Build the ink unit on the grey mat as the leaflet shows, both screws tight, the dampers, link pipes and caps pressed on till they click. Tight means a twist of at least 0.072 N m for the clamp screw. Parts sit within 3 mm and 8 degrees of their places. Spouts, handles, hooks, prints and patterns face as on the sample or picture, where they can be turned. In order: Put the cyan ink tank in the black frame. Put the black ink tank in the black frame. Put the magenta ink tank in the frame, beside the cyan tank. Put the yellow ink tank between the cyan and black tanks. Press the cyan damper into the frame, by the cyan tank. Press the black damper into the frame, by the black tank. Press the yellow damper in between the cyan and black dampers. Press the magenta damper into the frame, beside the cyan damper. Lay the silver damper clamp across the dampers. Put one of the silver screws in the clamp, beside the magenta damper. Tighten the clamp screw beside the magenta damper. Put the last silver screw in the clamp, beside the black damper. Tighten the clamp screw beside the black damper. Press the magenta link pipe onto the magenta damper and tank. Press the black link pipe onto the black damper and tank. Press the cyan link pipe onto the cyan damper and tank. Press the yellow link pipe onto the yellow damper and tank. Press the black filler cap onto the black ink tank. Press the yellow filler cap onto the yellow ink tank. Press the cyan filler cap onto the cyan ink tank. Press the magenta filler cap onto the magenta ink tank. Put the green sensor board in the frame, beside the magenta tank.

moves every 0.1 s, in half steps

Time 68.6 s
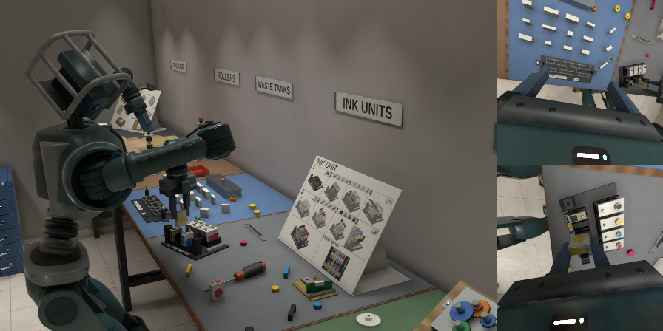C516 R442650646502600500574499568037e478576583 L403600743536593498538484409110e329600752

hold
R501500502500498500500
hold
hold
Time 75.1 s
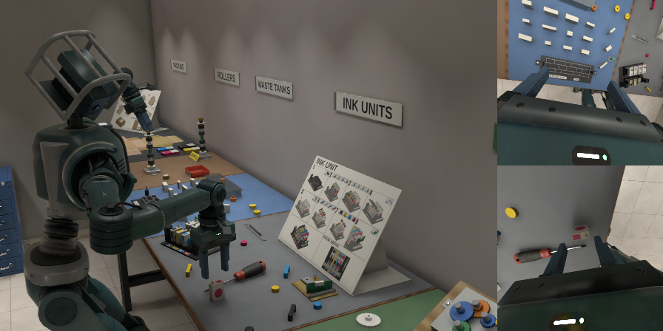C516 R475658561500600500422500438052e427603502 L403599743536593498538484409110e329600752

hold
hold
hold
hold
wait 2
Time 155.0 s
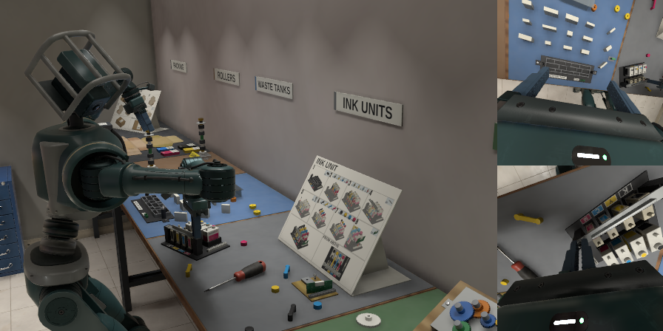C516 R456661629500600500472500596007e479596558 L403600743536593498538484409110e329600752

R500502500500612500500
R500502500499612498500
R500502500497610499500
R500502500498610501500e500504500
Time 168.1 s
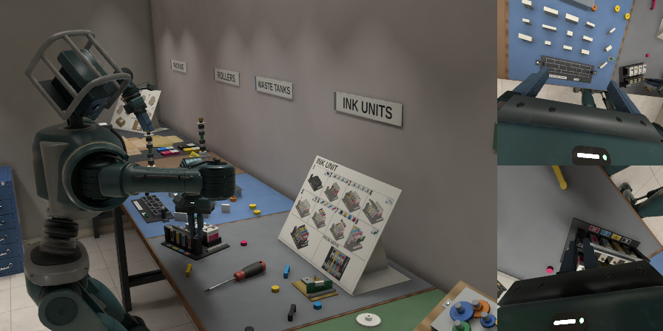C516 R456661629500600500403500522009e479595558 L403600743536593498538484409110e329600752

hold
hold
R500500500500524500500
R500500500500566500497
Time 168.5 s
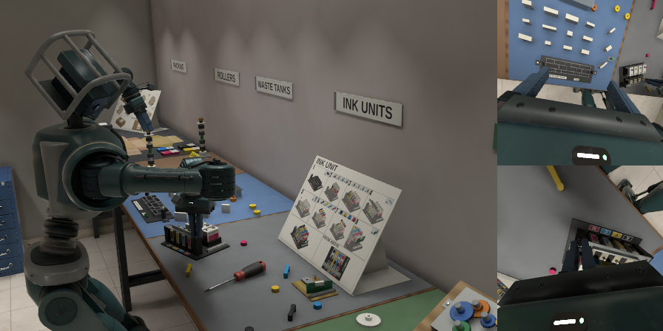C516 R456661629500600500406500535008e479596558 L403600743536593498538484409110e329600752

R500500500500598500500
R500500500500608500500
R500500500498608501500
R500500500498610501500e500500504
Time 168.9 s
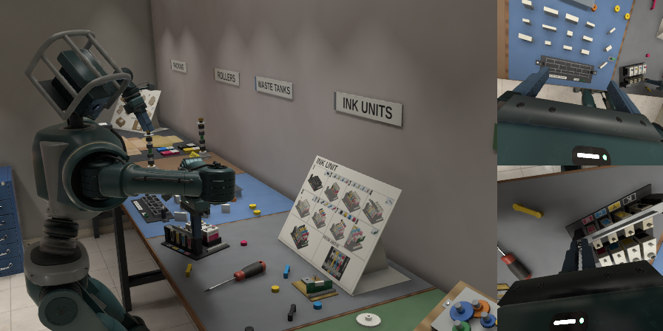C516 R456661629500600500458500591008e479597558 L403600743536593498538484409110e329600752

R500500500497610499500
R500500500499610498500
R500500500499594498500
R500500500500566500500
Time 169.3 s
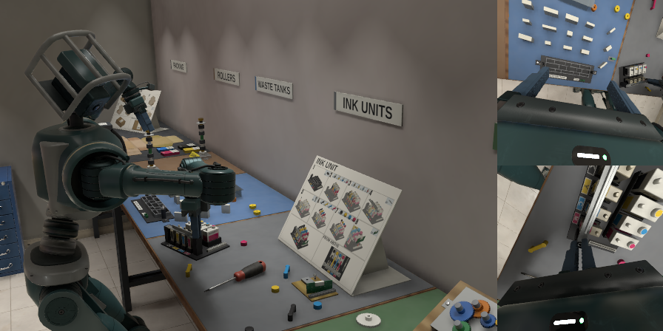C516 R456661629501600500528500596008e479598558 L403600743536593498538484409110e329600752

R500500500500544500500
R500500500500536500500
R500500500498536501500
R500500500498536501500
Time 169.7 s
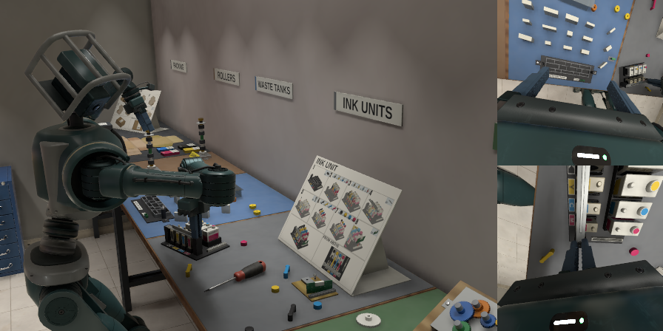C516 R456661629500600499554501584008e479599558 L403600743536593498538484409110e329600752

R500500500500552500500e500496500
R500500500500580500500
R500500500500602500500
R500500500497608499500
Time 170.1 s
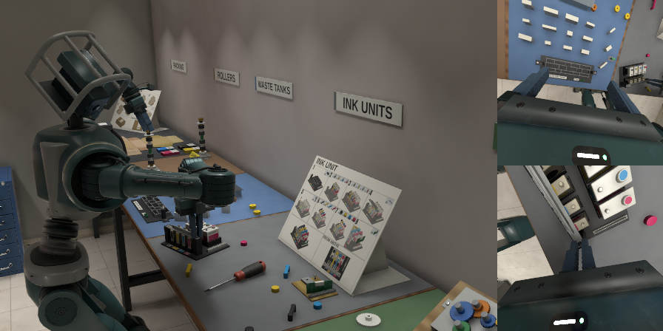C516 R456661629500600500592500539008e479599557 L403600743536593498538484409110e329600752

R500500500497610499500
R500500500500610500500e498502501
R500500500500610500500
R500500500497610499500
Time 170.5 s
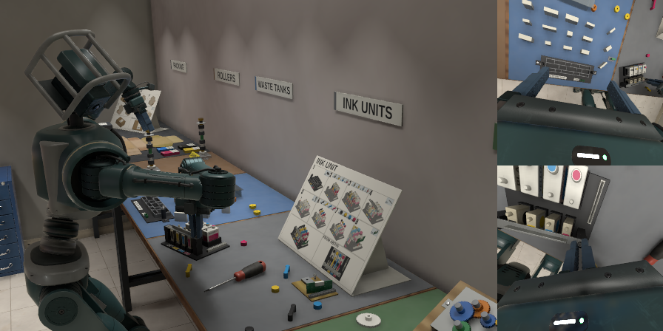C516 R456661629500600500592500460008e479600557 L403599743536593498538484409110e329600752

R500500500497608499500
R500500500499608498500
R500500500500610500500e499500498
R500500500500610500500
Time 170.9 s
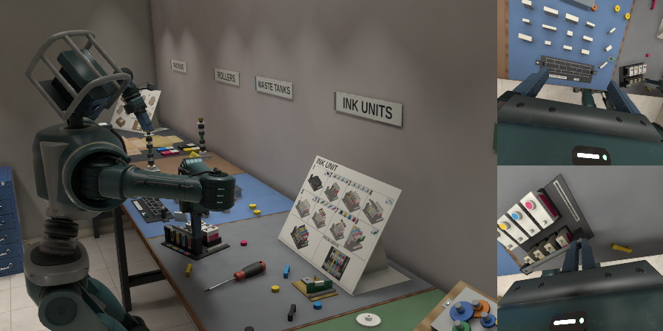C516 R456661629500600500535500406008e478602557 L403600743536593498538484409110e329600752

R500500500498594501500
R500500500498566501500
R500500500499544498500
R500500500499536498500
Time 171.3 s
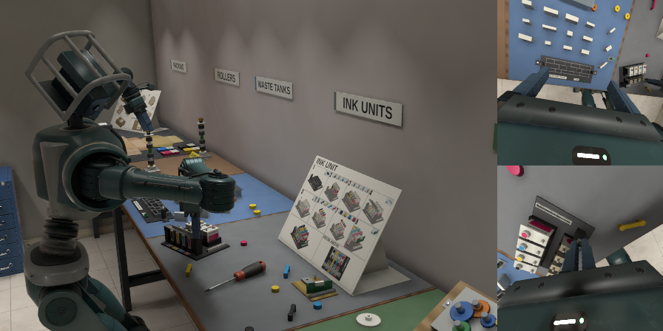C516 R456661629500600500490500401008e478603557 L403599743536593498538484409110e329600752

R500500500500536500500
R500500500500536500500
R500500500498552501500
R500500500498580501500
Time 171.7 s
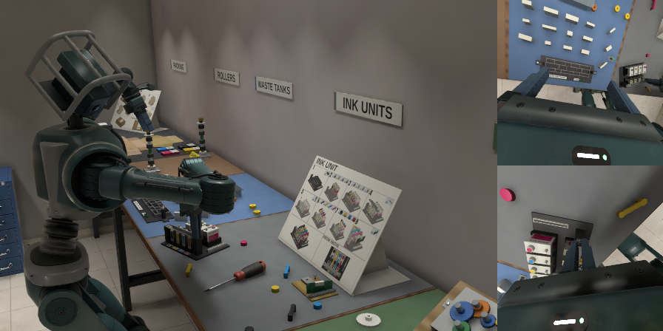C516 R456661629500600500456499410008e478604557 L403600743536593498538484409110e329600752

R500502500500578500500
R500500500500542500500
hold
hold
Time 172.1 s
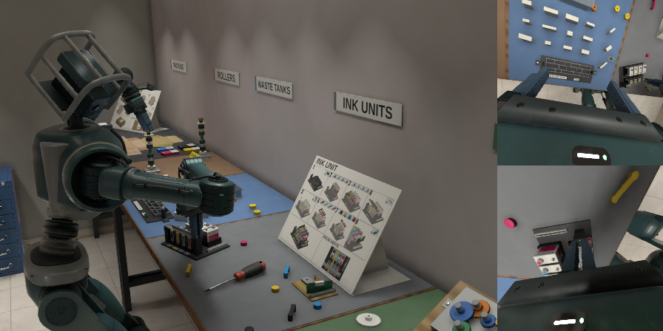C516 R456661629500600500433500426008e478605557 L403600743536593498538484409110e329600752

R500500500500498500507
hold
hold
hold
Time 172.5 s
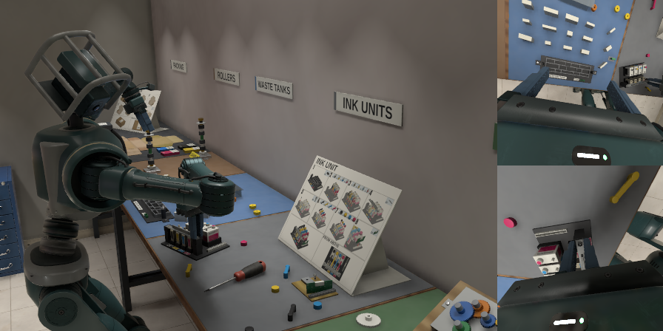C516 R456661629500600500433500425015e478605557 L403600743536593498538484409110e329600752

R500500500500494500500
R500500500500456500500e502490499
R500500500500414500500
R500500500500394500500
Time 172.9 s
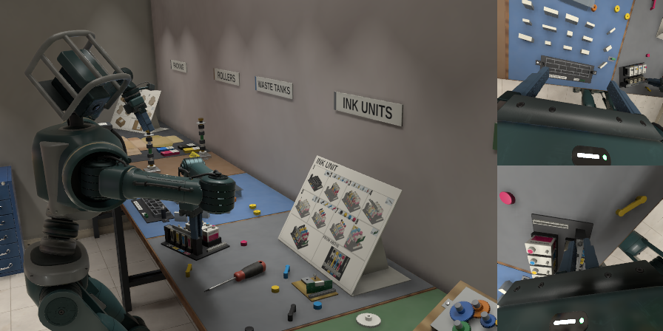C516 R456661629500600499469499405015e478603557 L403600743536593498538484409110e329600752

R500500500502392499500
R500500500502390499500
R499500498500390500500e502490499
R500500500501392502500
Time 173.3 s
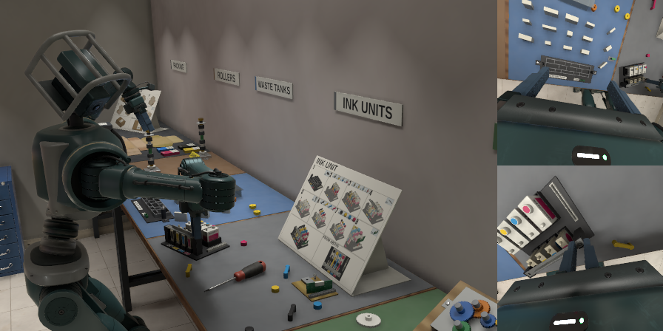C516 R456661629500600499546499411015e478602557 L403600743536593498538484409110e329600752

R500500500501392502500
R500500500503390501500e500492500
R500500500502390499500
R500500500502390499500
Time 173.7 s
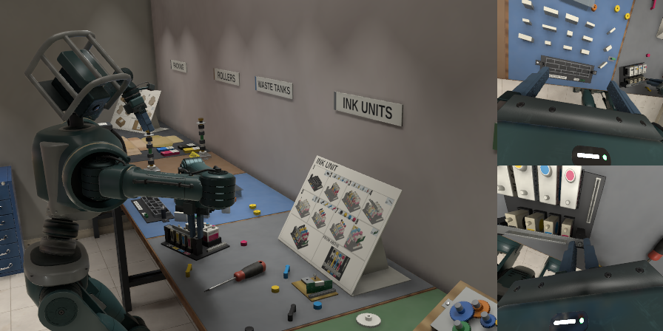C516 R456661629500600499596500472015e479601557 L403600743536593498538484409110e329600752

R500500500500390500500
R500500500501390502500e501490502
R500500500501390502500
R500500500503390501500
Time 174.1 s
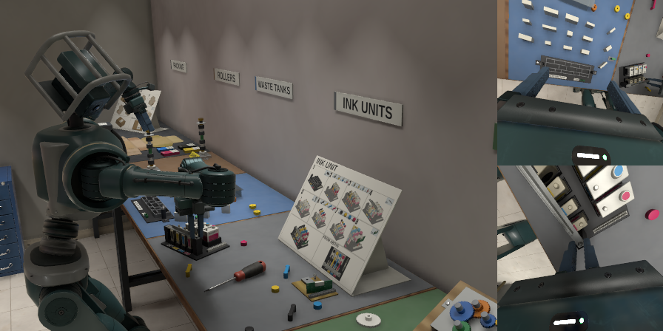C516 R456661629500600499587501550015e479599558 L403600743536593498538484409110e329600752

R500500500502390499500
R500500500502390499500e501490497
R500500500500392500500
R500500500501392502500
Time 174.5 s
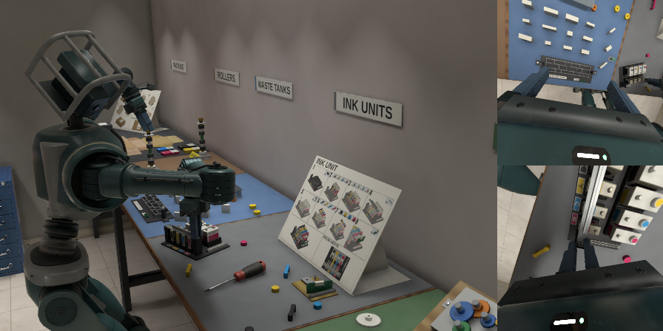C516 R456661629500600499525500597015e479598558 L403600743536593498538484409110e329600752

R500500500501390502500
R500500500502390499500
R500500500502390499500e501488502
R500500500500390500500
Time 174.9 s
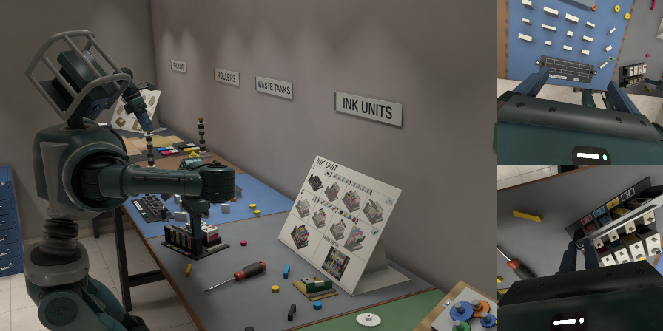C516 R456661629500600500447500585015e479597558 L403599743536593498538484409110e329600752

R500500500500390500500
R500500500500390500500
R500500500501398502500
R500500500501436502500
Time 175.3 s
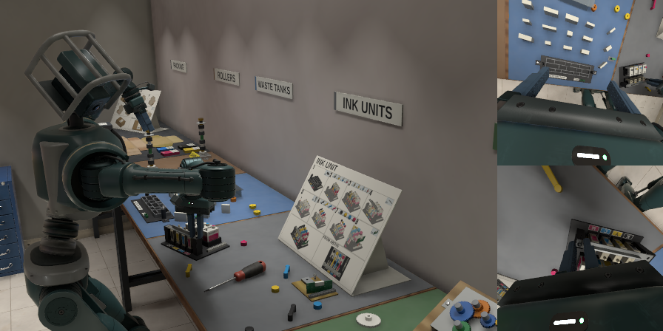C516 R456661629500600500404500527015e479596558 L403600743536593498538484409110e329600752

R500500500500476500500
hold
hold
R502500499500500500493
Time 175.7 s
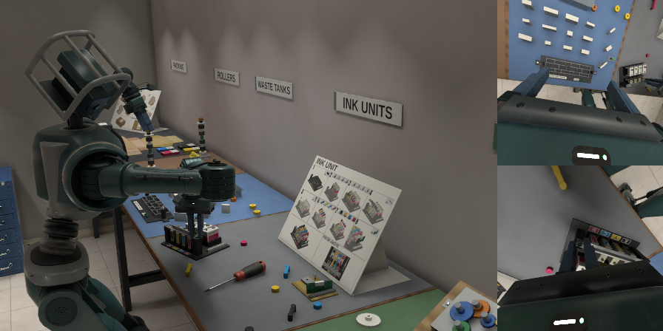C516 R456661629500600499403500522013e479596558 L403600743536593498538484409110e329600752

hold
R500500500
R500500500500500500497
R500500500500524500500
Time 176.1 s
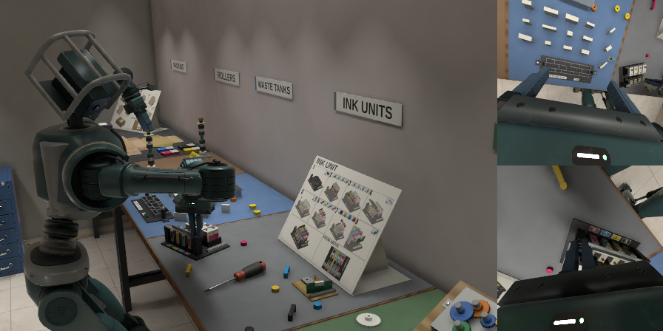C516 R456661629500600499403500524008e479596558 L403600743536593498538484409110e329600752

R500500500500566500500
R500500500499598498500e502498499
R500500500499610498500
R500500500498610501500
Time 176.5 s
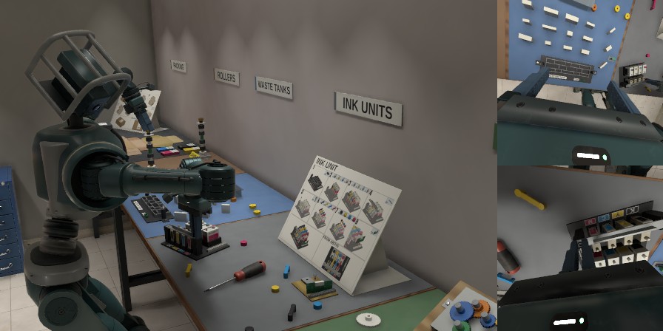C516 R456661629500600500441500581008e479596558 L403600743536593498538484409110e329600752

R500500500498610501500
R500500500497610499500
R500500500499610498500e500502500
R500500500500610500500
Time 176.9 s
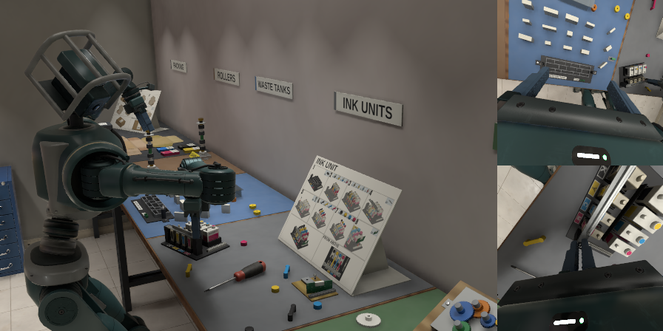C516 R456661629500600500517500599008e479598558 L403599743536593498538484409110e329600752

R500500500500610500500
R500500500498610501500
R500500500497610499500e502500499
R500500500497608499500
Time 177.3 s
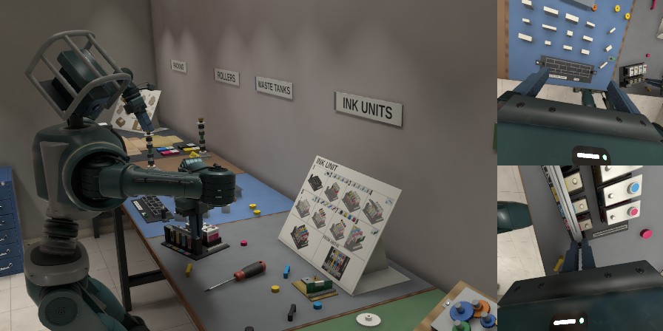C516 R456661629500600499583500556008e479599558 L403600743536593498538484409110e329600752

R500500500497608499500
R500500500500610500500
R500500500500610500500
R500500500500610500500e498502501
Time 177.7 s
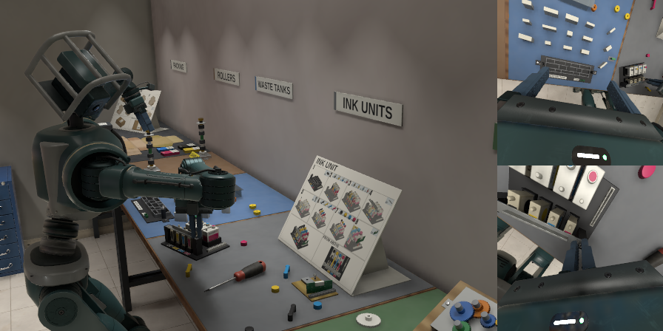C516 R456661629500600500598500480008e479601557 L403599743536593498538484409110e329600752

R500500500497610499500
R500500500497610499500
R500500500498610501500
R500500500500610500500
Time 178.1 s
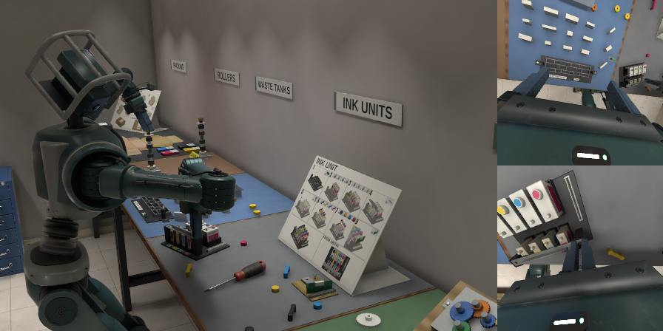C516 R456661629499600499553500415007e478602557 L403600743536593498538484409110e329600752

R500498500499608498500e500500500
R500498500497608499500
R500498500498610501500
R500500500500610500500
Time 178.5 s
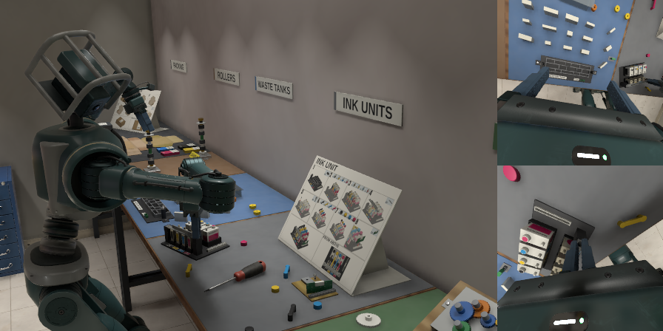C516 R456661629499600500476500403007e478603557 L403600743536593498538484409110e329600752

R500500500499610498500
R500498500497586499500
R498498501498542501500e502494504
hold
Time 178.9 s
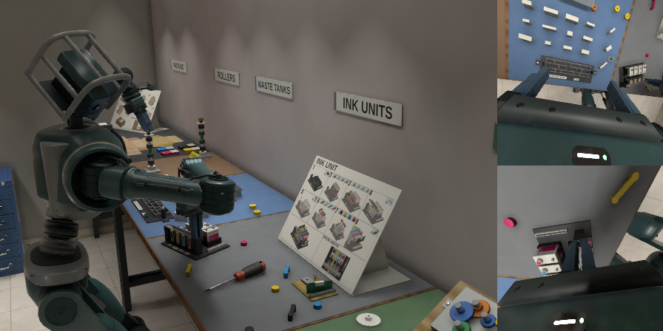C516 R456661629500600500433500426007e478604557 L403600743536593498538484409110e329600752

hold
R500500500500500500500
hold
R500498500500500500508
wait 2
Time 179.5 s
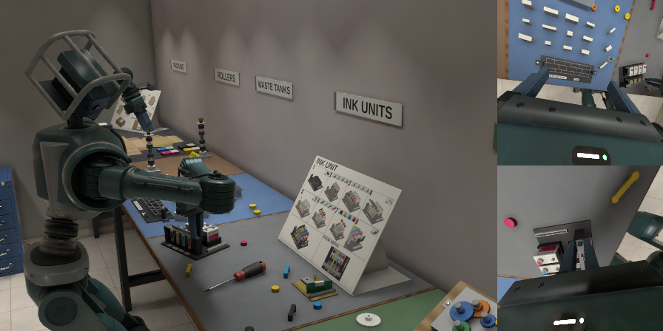C516 R456661629500600500433500426015e478603557 L403600743536593498538484409110e329600752

hold
R500500500500476500500
R500500500500434500500
R500500500501402502500
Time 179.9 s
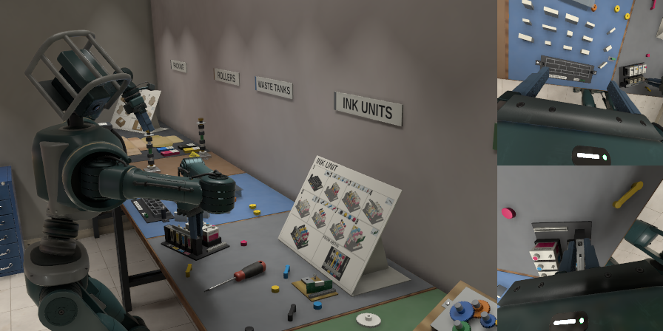C516 R456661629500600500451500413015e478603557 L403600743536593498538484409110e329600752

R500500500501392502500
R500500500502390499500
R500500500502390499500e502486499
R500500500502390499500
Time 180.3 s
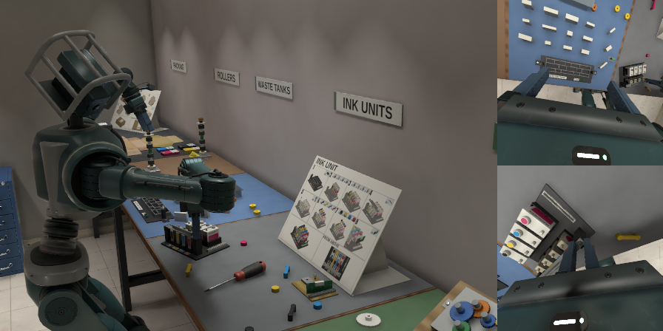C516 R456661629500600499528500404015e478602557 L403600743536593498538484409110e329600752

R500500500501390502500
R500500500501392502500
R500500500502390499500
R500500500502390499500
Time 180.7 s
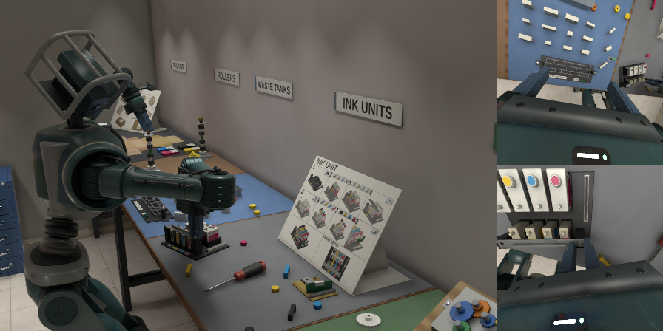C516 R456661629500600499588500453015e479601558 L403600743536593498538484409110e329600752

R500500500500390500500e502490504
R500500500501392502500
R500500500501390502500
R500500500503390501500
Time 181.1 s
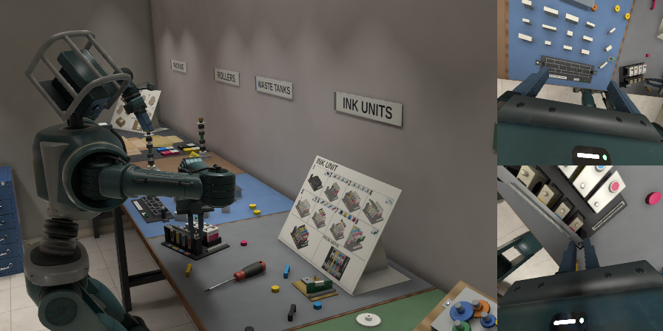C516 R456661629500600499595501531015e479600558 L403600743536593498538484409110e329600752

R500500500502390499500e501490497
R500500500502390499500
R500500500500390500500
R500500500501392502500
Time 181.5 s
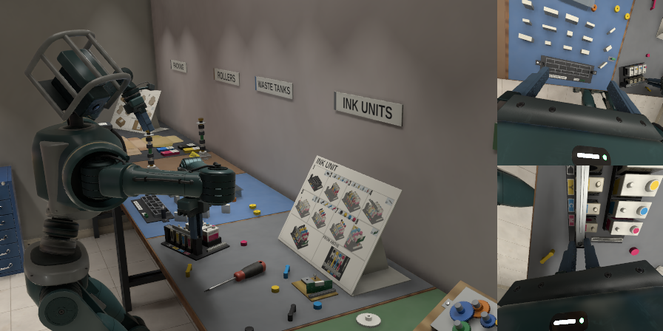C516 R456661629500600499543500590015e479598558 L403600743536593498538484409110e329600752

R500500500501392502500
R500500500500390500500e502492499
R500500500502390499500
R500500500502390499500
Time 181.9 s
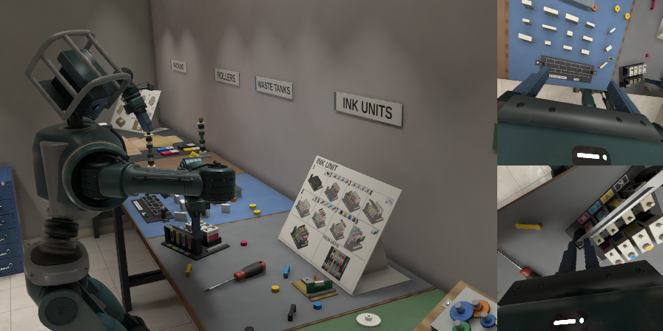C516 R456661629500600500465500594015e479597558 L403600743536593498538484409110e329600752

R500500500501390502500
R500500500501390502500e501492502
R500500500502390499500
R500500500502414499500
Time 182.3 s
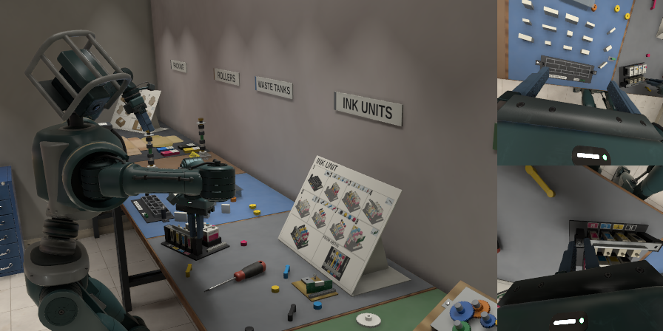C516 R456661629500600500408500540015e479596558 L403600743536593498538484409110e329600752

R500500500500458500500
hold
hold
R500500500500500500500
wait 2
R502500499
R501502497
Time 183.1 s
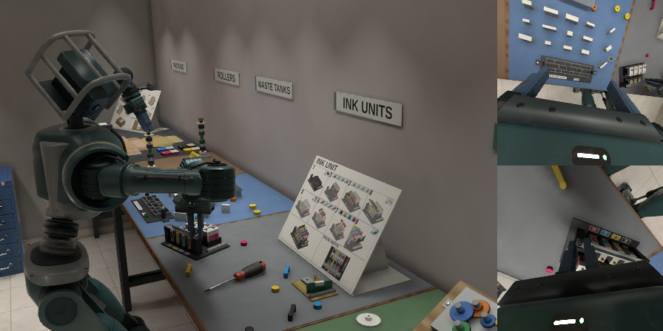C516 R456661629500600500403500522015e479596558 L403600743536593498538484409110e329600752

hold
hold
hold
R500500500500500500485
hold
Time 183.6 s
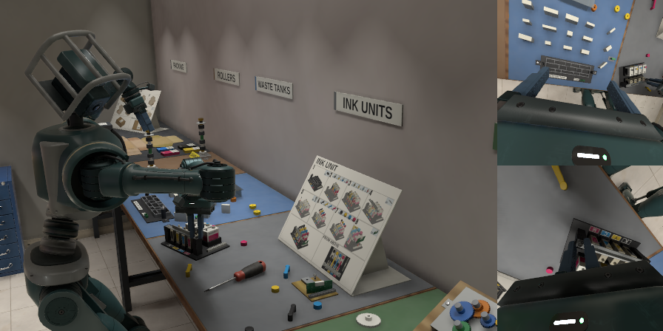C516 R456661629500600500403500522013e479596558 L403600743536593498538484409110e329600752

hold
hold
hold
hold
R500500500500544500500
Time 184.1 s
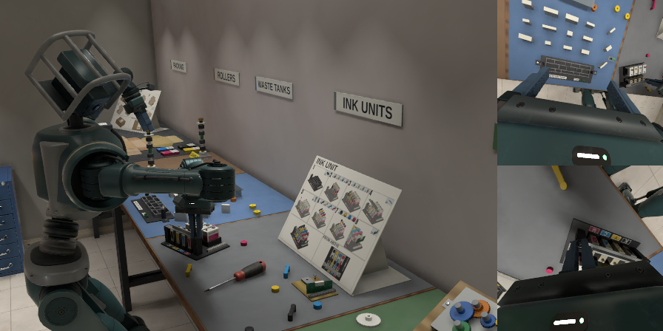C516 R456661629500600500403500522007e479596558 L403600743536593498538484409110e329600752

R500500500497588499500e502500504
R500500500497608499500
R500500500498610501500
R500500500500610500500
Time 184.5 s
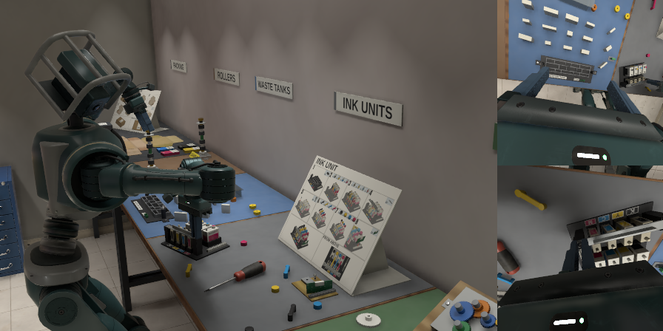C516 R456661629500600500441500581007e479597558 L403600743536593498538484409110e329600752

R502500499499610498500e500500500
R502500499497610499500
R500500500498610501500
R500500500498610501500
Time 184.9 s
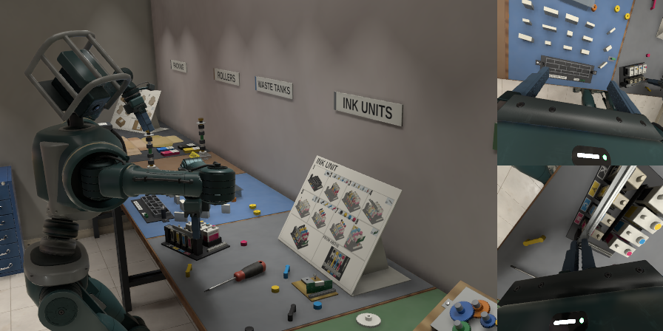C516 R456661629500600500517500599007e479598558 L403600743536593498538484409110e329600752

R500500500499610498500
R499500498497610499500e500504500
R499500498498608501500
R500500500500610500500
